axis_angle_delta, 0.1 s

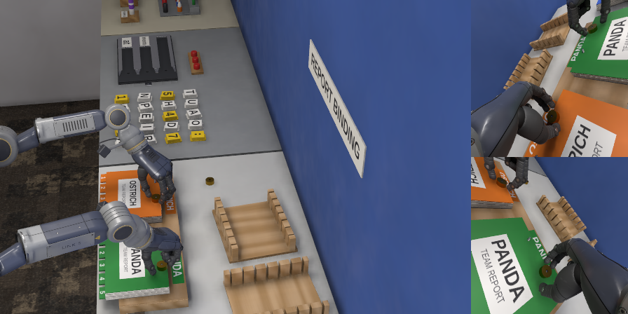R 509 -187 930, -1 0 -100, 82 57 -1, 35, tips 13 20 125, 24 72 126, 6 69 125, -9 40 64, -21 38 57. L 508 76 931, 0 0 -100, -80 60 0, 30, tips 15 -25 124, 23 -69 125, 6 -69 125, -10 -40 66, -21 -39 60. Base. Camera 521 -1451 2135, 11 81 -58, 99 -13 0

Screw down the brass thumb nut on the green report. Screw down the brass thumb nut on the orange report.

right position: 0.0 0.1 0.0; rotation: 0.12 0.00 0.99 2.5; gripper: 3.0; thumb: 0.2 0.4 0.0; index: 0.0 -0.3 0.0; middle: 0.0 0.0 0.0; ring: 0.0 0.0 0.1; little: 0.0 0.0 0.2
left position: -0.1 0.1 0.0; gripper: 2.9; thumb: 0.0 0.0 0.0; index: -0.1 0.0 0.0; middle: 0.0 0.0 0.0; ring: 0.0 0.0 -0.1; little: 0.0 0.0 -0.1
base: 0.0 0.0 0.0
